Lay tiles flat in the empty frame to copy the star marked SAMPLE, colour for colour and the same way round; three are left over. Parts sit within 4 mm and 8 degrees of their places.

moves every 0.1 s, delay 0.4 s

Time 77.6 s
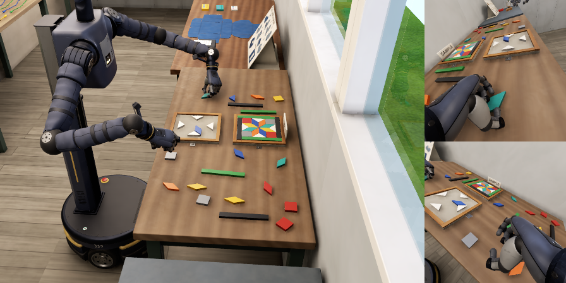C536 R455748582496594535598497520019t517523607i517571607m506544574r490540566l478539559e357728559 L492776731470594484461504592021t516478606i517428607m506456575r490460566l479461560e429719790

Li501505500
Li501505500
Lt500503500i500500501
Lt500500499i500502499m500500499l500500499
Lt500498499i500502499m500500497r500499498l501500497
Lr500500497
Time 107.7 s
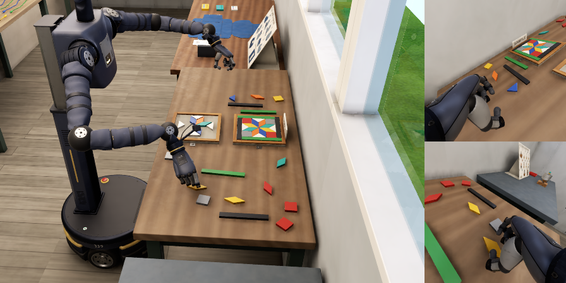C536 R487769553534594506526497403022t516521606i517573608m506544574r490540566l479539560e385721556 L515748749493594467405504532019t517477606i517430608m506456574r490460566l478461559e422705803

hold
R501506501
R501512501
R501516501
R501515500
R500511500
R500507500
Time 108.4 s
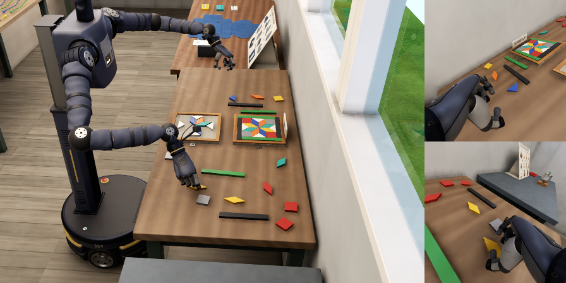C536 R487771553534594506526497403022t516521606i517573608m506544574r490540566l479539560e385722556 L515748749493594467405504532019t517477606i517430608m506456574r490460566l478461559e422705803

R500504500
hold
hold
Rt501505500i501495500
R500501500
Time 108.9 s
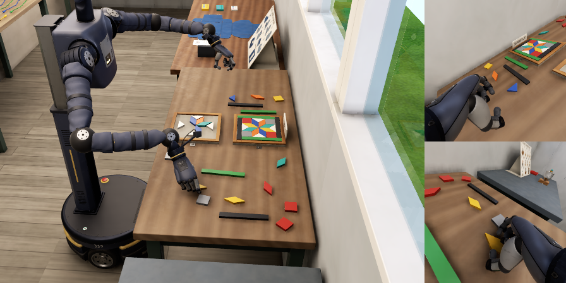C536 R488776553534594506526497403022t516521606i517573608m506544574r490540566l479539560e386724558 L515748749493594467405504532019t517477606i517430608m506456574r490460566l478461559e422705803

Ri501495500
Ri500495500
Rt500497500i500498500
Rt499499500i500498499
Rt500502499i501497498m500500498r500501498l500500498
Rm500500497r500500497
R500497500t500504499i500496499m500500497l500500497
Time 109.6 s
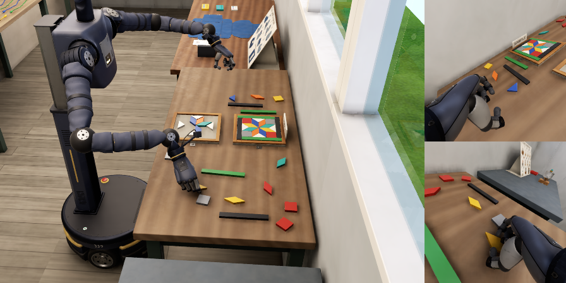C536 R488776553534594506526496403015t517525606i517567608m506544574r490540566l479539560e386724558 L515748749493594467405504532019t517477606i517430608m506456574r490460566l478461559e422705803

R500490500t500504499i501494499m500500497r500500497
R500484502500498500500t500505498i501493498m500500497r500500497l501501498
R500482507500495500500t500506498i501492497m500500497r500500497l501501498
R500484514500488500500e496484490
R501489522500481500500m500500497r500500497l500500498
R501494529500475500500t500504498i501494498m500500497l500500498
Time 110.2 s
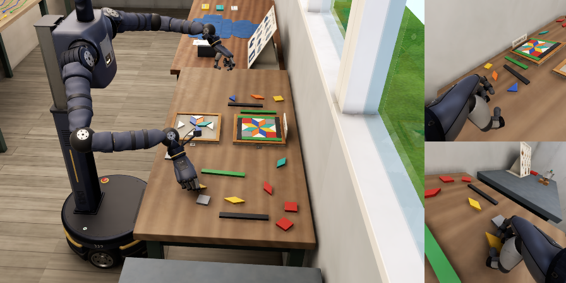C536 R488773553534594506526497403015t517525607i517566608m506544570r490540562l479539557e385723557 L515748749493594467405504532019t517477606i517430608m506456574r490460566l478461559e422705803

R501498533500471500500m500500497r500501498l500500498
R502498535500469500500t500503498i501495498m500501498l500501499
R503498536500468500500i501494498m500501500r499502500
R503499537501468500500t499504498i501494497m500501500r499502499l500501499
R503499536501469500500t499505498i501493497m500500499
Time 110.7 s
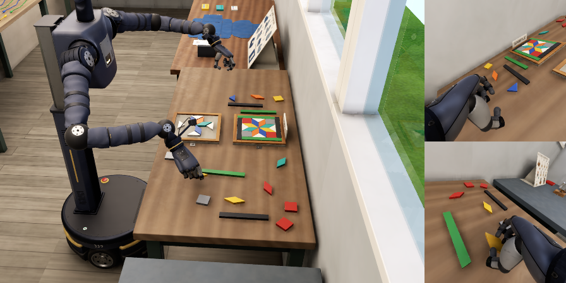C536 R488767565531594516555496416015t517525607i517566608m506544566r490540558l479540553e382716552 L515748749493594467405504532019t517477606i517430608m506456574r490460566l478461559e422705803

R502500536500469500500i501492497r500501498
R503500537500468500500t500506497l500500499
R503500537501468500500
R503501537501469500500m500501499
R503501538501469500500
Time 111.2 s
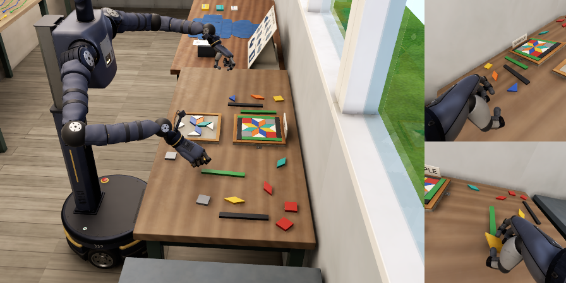C536 R489765584517594530591497460015t517525607i517566608m506545564r490542557l478541552e384712551 L515748749493594467405504532019t517477606i517430608m506456574r490460566l478461559e422705803

R503502538500468500500t500505498i502493497
R503502538500468499500t500506497i502492496
R503502538500468499500t499505498
R503502538500468500500t499503498i500494497
R503503538500468500500t499502499i500495498m500499502r500500501l501500501
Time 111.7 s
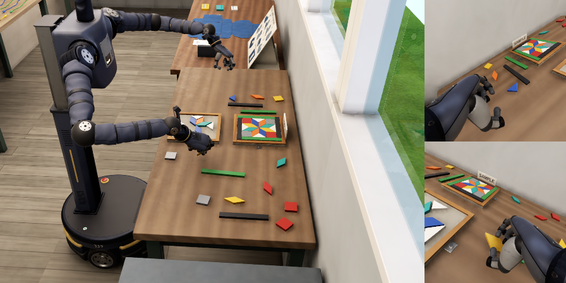C536 R489765604497594534599497516015t517526607i517566609m506545563r490543556l478541551e394716555 L515748749493594467405504532019t517477606i517430608m506456574r490460566l478461559e422705803

R503504539500469500500t500502498m500499503r500500502l501500502
R503504539500469500500t500503498l501499502
R502504539500468500500i501494497
R502505539500468500500t500504498e540496539
R502505536500471500500t500505498i502493497m500500499r500500499l500501499e536493538
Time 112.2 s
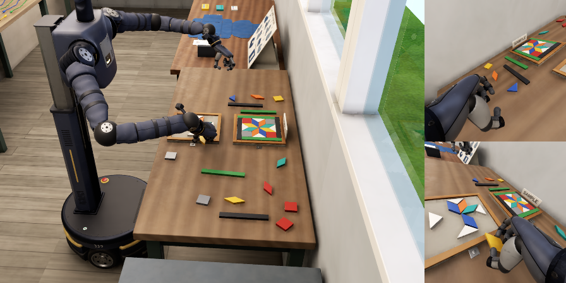C536 R490767625479594527573496568015t517525607i517566608m506545564r490542557l478541552e412722568 L515748749493594467405504532019t517477606i517430608m506456574r490460566l478461559e422705803

R502504532500475500500i502492497m500500498r500501498
R501504524500480499500t500506497l500501498
R500502517500486499500i501492496
R500502509500492500500m500501499
R501502505t500503498i500494497
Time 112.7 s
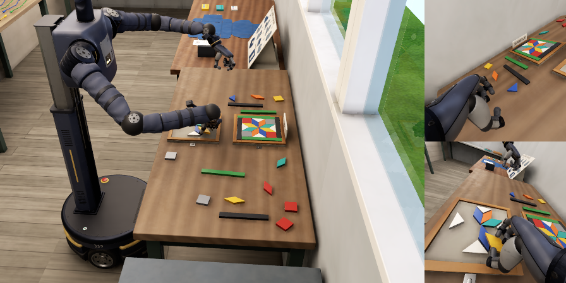C536 R491769644467594512526496597015t517525607i518566608m506544565r490542558l479541553e431722589 L515748749493594467405504532019t517477606i517430608m506456574r490460566l478461559e422705803

R501502502500499500500t499502499i500495498m500500501r500499501l500500501
Rm500499502r500499502l500499502
Rm500499503
hold
hold
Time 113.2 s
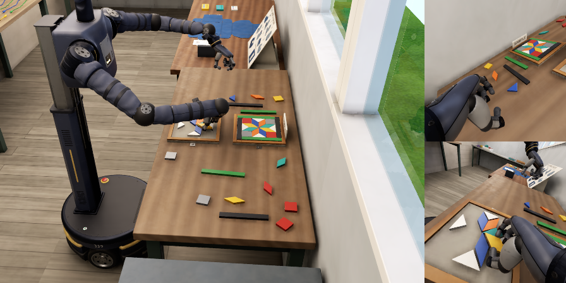C536 R491769651466594506507496600015t517525607i518566608m506545563r490543556l478542551e436721596 L515748749493594467405504532019t517477606i517430608m506456574r490460566l478461559e422705803

hold
R500502500499499502500
R500502500499498504500
R500503501500499504500
R500504501500499503500
R500504500
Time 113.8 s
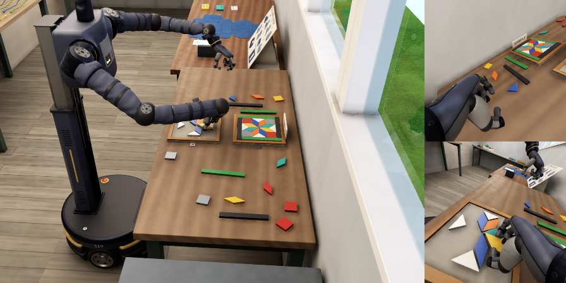C536 R491769651466594506507496600015t517525607i517566608m506544566r490542558l478541553e436720597 L515748749493594467405504532019t517477606i517430608m506456574r490460566l478461559e422705803

R500504500
R500504500
R500503500
R499502501
R497501502
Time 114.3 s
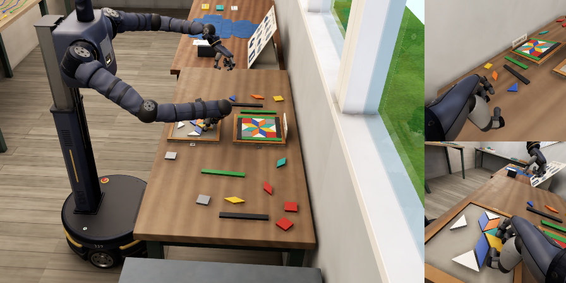C536 R491771651461592505505497600015t517525607i517566608m506544566r490542558l478541553e438720600 L515748749493594467405504532019t517477606i517430608m506456574r490460566l478461559e422705803

R496501501
R497501501
R498501500
hold
R500501500
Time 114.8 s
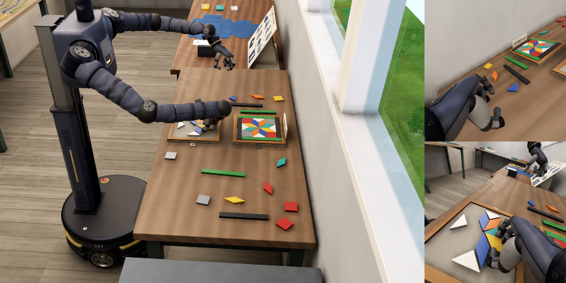C536 R490771651461592505505497600015t517525607i517566608m506544566r490542558l478541553e437720600 L515748749493594467405504532019t517477606i517430608m506456574r490460566l478461559e422705803

hold
hold
Rt500501499i500498499
Rt500499500i500499500
Rt500498500i500502500
Rt500497500i500503500
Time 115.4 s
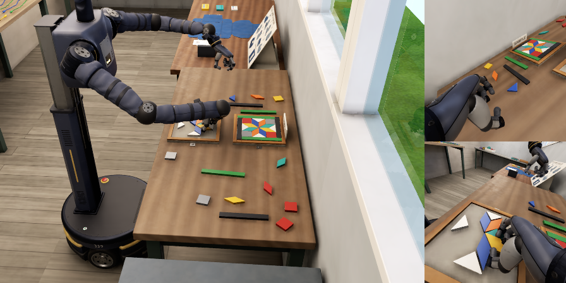C536 R489771651461592505505497600015t517525607i517566608m506544566r490542558l478541553e437721599 L515748749493594467405504532019t517477606i517430608m506456574r490460566l478461559e422705803

Rt499495500i499507500m500500501r500500501l500500501
Rt499497499m500499504r500499504l501499503
Rt500499499i500503499m500500506r500499505l501499504
Rm500500506l501499504
R500497500m500500504r500499503l500499503
R500490500r500499503l500500502
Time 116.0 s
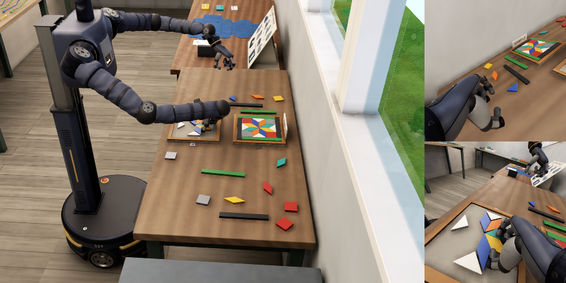C536 R489771651461592505505497600021t516521607i517571608m506544567r490542559l478541554e437721599 L515748749493594467405504532019t517477606i517430608m506456574r490460566l478461559e422705803

R501487496500502500500m500500501r500500502l500500502
R502488491500506500500r500500501
R505490482500513500500
R508493471500520500500
R509495461501525499500e477499461
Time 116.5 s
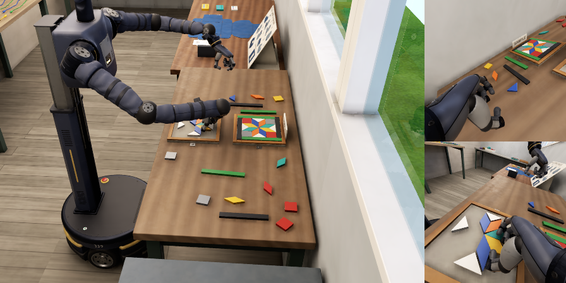C536 R489769651461592505505497600022t517521606i517572607m506544574r490540565l479539559e437720598 L515748749493594467405504532019t517477606i517430608m506456574r490460566l478461559e422705803

R511496456501529499500e472497458
R511497453500532500500
R511498453500532500500
R511498453499532499500
R511499454499532499500
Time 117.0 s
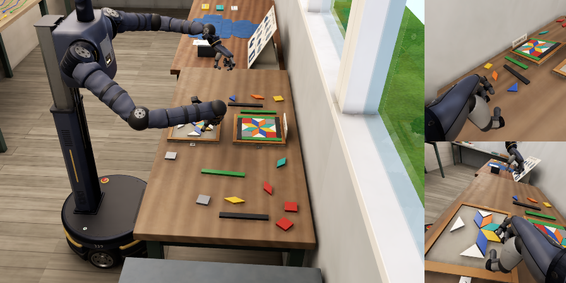C536 R493764638465592517537497593022t517521606i517572607m506544574r490540566l479539560e427720581 L515748749493594467405504532019t517477606i517430608m506456574r490460566l478461559e422705803

R511500454500532499500
R511501454500532500500
R511500454499532500500
R512501455499532499500
R511502456499532499500
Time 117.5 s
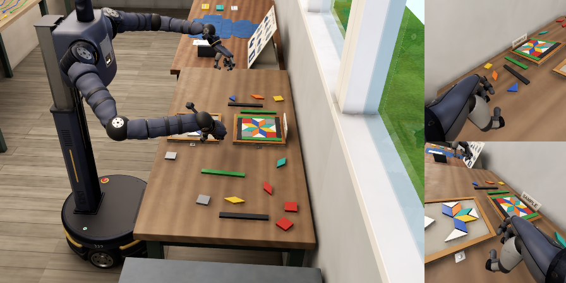C536 R500762614481593533583497556022t517521606i517572607m506544574r490540566l479539560e411718565 L515748749493594467405504532019t517477606i517430608m506456574r490460566l478461559e422705803

R511503456499532500500e488488488
R511504455500533500500
R512504455500533500500
R511505456499533500500
R511506456499532500500
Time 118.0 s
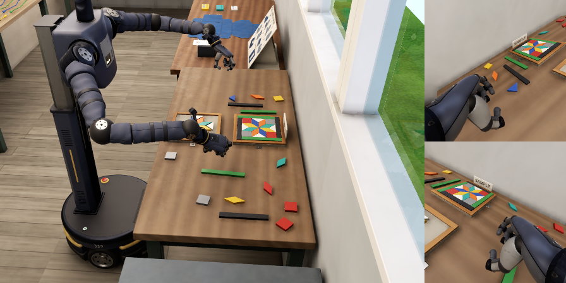C536 R507762590503593536600497500022t517521606i517572607m506544574r490540566l479539560e402714558 L515748749493594467405504532019t517477606i517430608m506456574r490460566l478461559e422705803

R512507456499532501500
R512507456499533501500
R513508457499533501500
R513508457499533501500
R512508460499531501500
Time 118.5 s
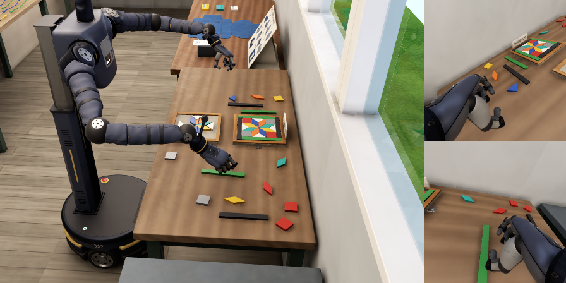C536 R513764565523593528583496444022t517521606i517572607m506544574r490540566l479539560e402715558 L515748749493594467405504532019t517477606i517430608m506456574r490460566l478461559e422705803

R510508465499527501500
R508507473499522501500
R505506482499515501500
R503505490500509500500
R501503495500505500500
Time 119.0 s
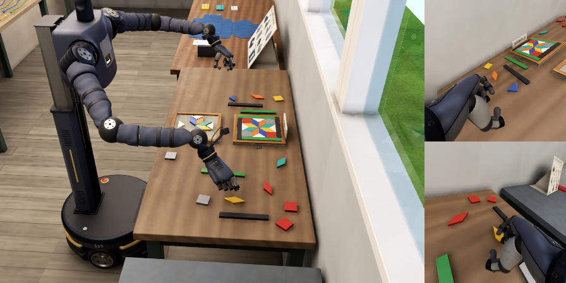C536 R520767542533594511540497408022t517521606i517572607m506544574r490540566l479539560e415718567 L515748749493594467405504532019t517477606i517430608m506456574r490460566l478461559e422705803

R501502498
hold
hold
R500501500
hold
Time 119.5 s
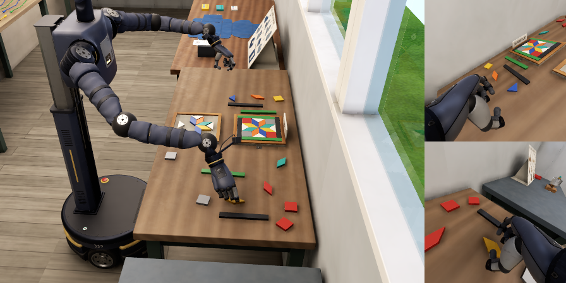C536 R522769535534594504520497402022t517521606i517572607m506544574r490540566l479539560e421717572 L515748749493594467405504532019t517477606i517430608m506456574r490460566l478461559e422705803

hold
R501506501
R501512502
R501516502
R501515501
R500511500
R500507500
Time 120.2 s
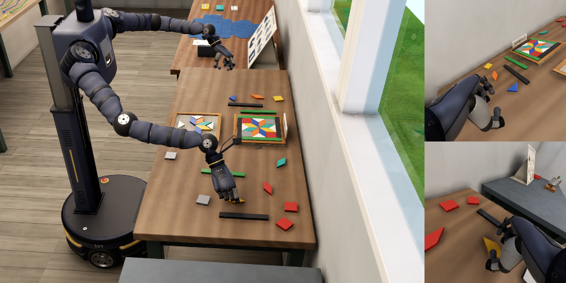C536 R523771535534594504520497402022t517521606i517572607m506544574r490540566l479539560e422717573 L515748749493594467405504532019t517477606i517430608m506456574r490460566l478461559e422705803

R500504500
hold
hold
Rt500504500i500496500
Rt500505500i500495500
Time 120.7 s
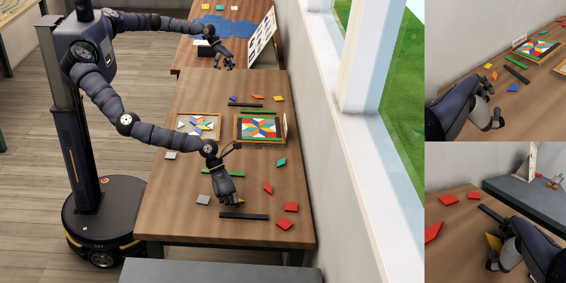C536 R523776535534594504520497402022t517521606i517572607m506544574r490540566l479539560e423719576 L515748749493594467405504532019t517477606i517430608m506456574r490460566l478461559e422705803

Ri500495500
Rt501503500i501495500
Ri501495500
Rt500498500i500499500
Rt500501498i500497498m500500498r500500499l500500498
Ri500498498m500500497r500500497
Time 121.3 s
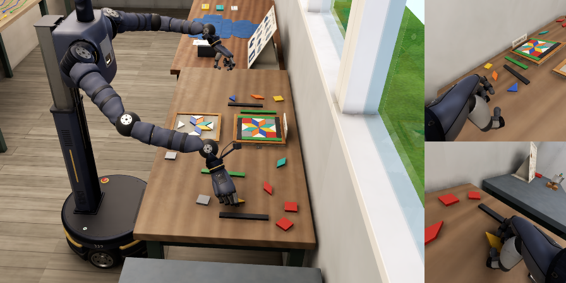C536 R523776535534594504520497402015t517525607i517567608m506544574r490540566l479539560e423719576 L515748749493594467405504532019t517477606i517430608m506456574r490460566l478461559e422705803

R501500500t500505499i500496499m500500497l501500497
R500494500i501495499m500500497r500500497
R500486501t500505499m500500497r500500497l501501498
R497482505500497500500t500506498i501493497m500500497l500500498e489493485
R495482512500491500500t500507497i501492497m500500497r500500497l500500498
R490488523500484500500m500500497l500500498
R485493533500477500500m500500497r500500497l500501498
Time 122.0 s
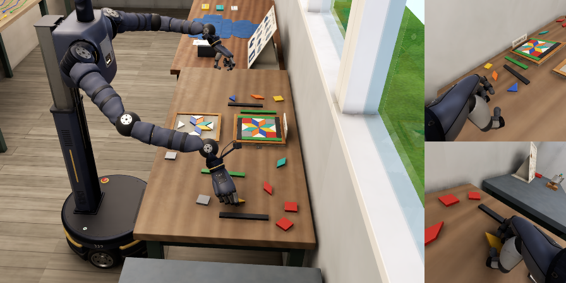C536 R523774535534594504520497402015t517525607i517566608m506544570r490540562l479539557e422718574 L515748749493594467405504532019t517477606i517430608m506456574r490460566l478461559e422705803

R482496541500472500500
R481497545501469500500m500501497r499501498l500501498
R480499548501467500500
R480499548500467500500e477487482
R481499548501467500500r500501499l500501499
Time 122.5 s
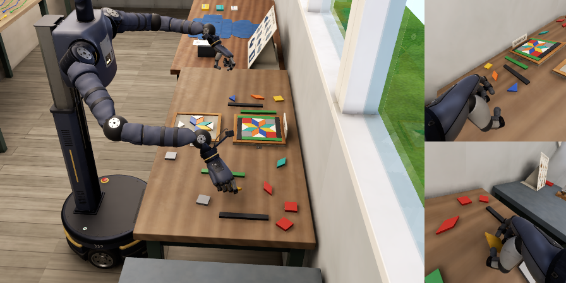C536 R518767547532594512545496411015t517526607i517567608m506544565r491540558l479540553e408718563 L515748749493594467405504532019t517477606i517430608m506456574r490460566l478461559e422705803

R481499547501467500500
R481501548501467500500
R481501548501468500500r500502499
R482500548501468500500
R482500549500467500500
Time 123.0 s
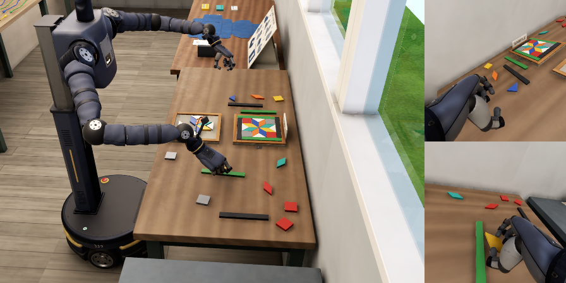C536 R507765573520594528587496451015t517526607i517567608m506545563r490541557l478541552e397713555 L515748749493594467405504532019t517477606i517430608m506456574r490460566l478461559e422705803

R482501549500467500500
R482502549501467500500
R482502549501467500500
R482502550501468500500
R482503550500468500500
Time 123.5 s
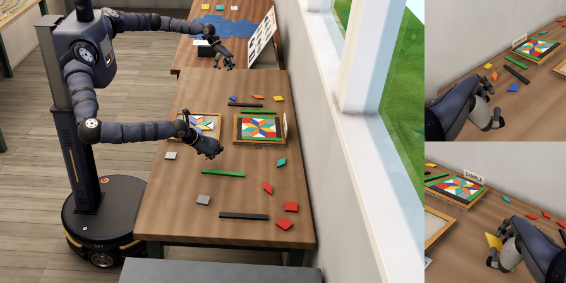C536 R496766598501594533600497508015t517526607i517567608m506545563r490543556l478542551e397713555 L515748749493594467405504532019t517477606i517430608m506456574r490460566l478461559e422705803

R482504550500468500500
R482503550501468500500
R481503550501468501500t499504498i501493497e529507524
R481505550500468501500t499502499i501495498m500500501r500499501
R482505549500469500500t499503499m500500502r500499502l501499501
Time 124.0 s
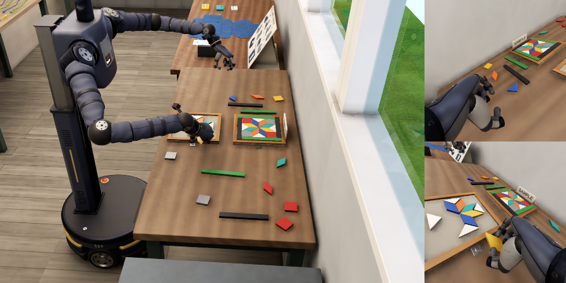C536 R485767624482594528578497562015t517526607i517567608m506545563r490543556l478542551e406719562 L515748749493594467405504532019t517477606i517430608m506456574r490460566l478461559e422705803

R483505544500472500500t500502499l501499502
R485503536500476500500m500499502r500499502
R489503526500483500500m500499502
R494502517500489500500r500500501l500500501
R496502509500494500500
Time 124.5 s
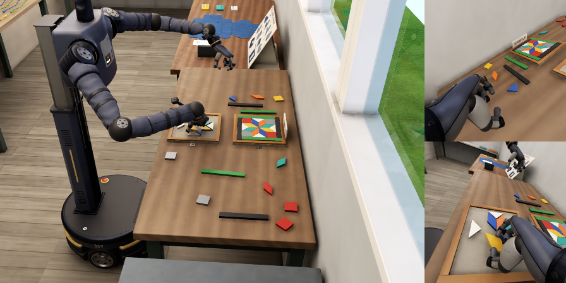C536 R475768650469594514531496595015t517526607i517567608m506545564r490542557l478541552e421724578 L515748749493594467405504532019t517477606i517430608m506456574r490460566l478461559e422704803

R498502504
hold
R500501500500500500500
hold
hold
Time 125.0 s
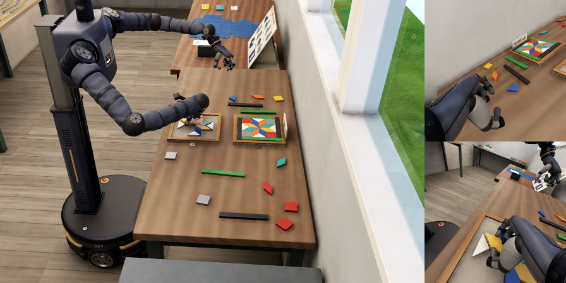C536 R470769660466594506507497600015t517526607i517567608m506544566r490542559l478541554e426725585 L515748749493594467405504532019t517477606i517430608m506456574r490460566l478461559e422704803

hold
R500503500502501499500
R500505500503502498500
R500506500502501498500
R500505500501500499500
R500504500
R500503500
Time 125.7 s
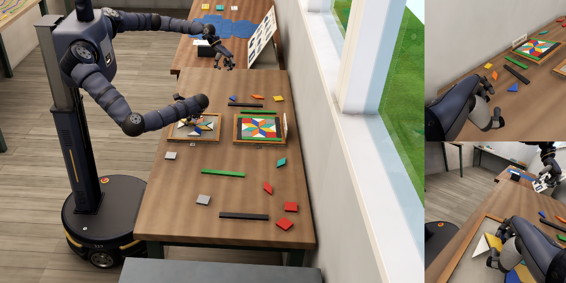C536 R471770661468594508509494599015t517526607i517567608m506544566r490542559l478541554e425726584 L515748749493594467405504532019t517477606i517430608m506456574r490460566l478461559e422705803

R501502500
hold
R501501500
hold
hold
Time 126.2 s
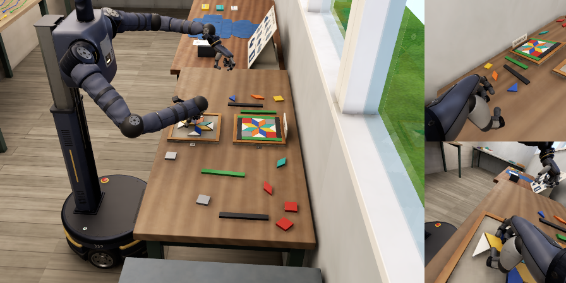C536 R471772661468594509508493599015t517526607i517567608m506544566r490542559l478541554e425726584 L515748749493594467405504532019t517477606i517430608m506456574r490460566l478461559e422705803

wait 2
Rt500501500i501497499
Rt499500500i500499500
Rt500498500i500502500
Rt500497500i499504500
Rt500496500i499506500
Rt499490501i499511500m500500504r500500502l500500502
Rt499492500m500500506r500500503l500500503
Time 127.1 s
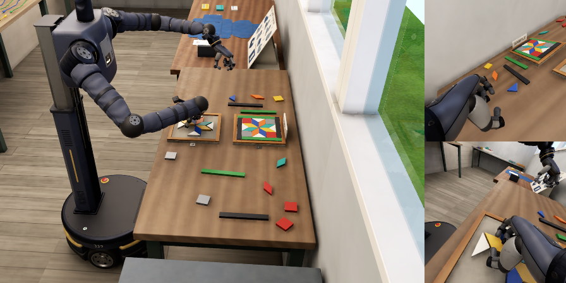C536 R471772661468594509508493599015t517525607i518566609m506544566r490542559l478541554e425726585 L515748749493594467405504532019t517477606i517430608m506456574r490460566l478461559e422705803

Rm500500506r499501504
Rm500500504r500500502
Ri499500499r500500502l500500502
R500497500
R500490500m500500501r500500502
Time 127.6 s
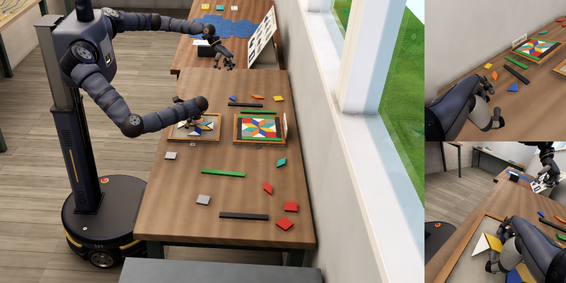C536 R471772661468594509508493599031t516515608i516578609m506544571r490542561l478541556e425726585 L515748749493594467405504532019t517477606i517430608m506456574r490460566l478461559e422705803

R501486495500502500500r500499501l500499501
R502488488500505500500r500499501
R504490475500510500500r500499501e489490477
R507492460500516500500l501499501e481488468
R509494447500521501500r500499501e472487463
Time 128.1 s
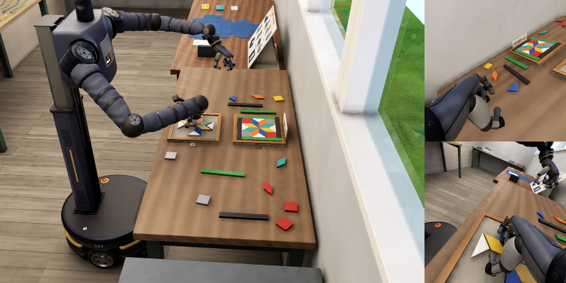C536 R471769661469594509509493599031t516515607i516579608m506544574r490542564l478541558e425725583 L515748749493594467405504532019t517477606i517430608m506456574r490460566l478461559e422705803

R509496439500524501500e467486462
R510496435500525500500e465484464
R511497435500525500500e466483469
R511499435500526501500
R510500436500526501500
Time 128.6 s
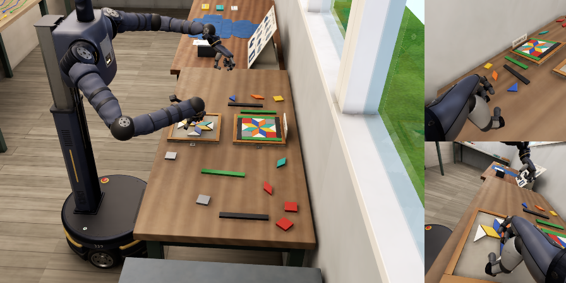C536 R475764642472594517535494593031t516515607i516579608m506544574r490541566l479539560e413720567 L515748749493594467405504532019t517477606i517430608m506456574r490460566l478461559e422705803

R510501435499526501500
R510502436499526501500
R510504436500526500500
R510505436500525500500
R510506435500525500500e487487492
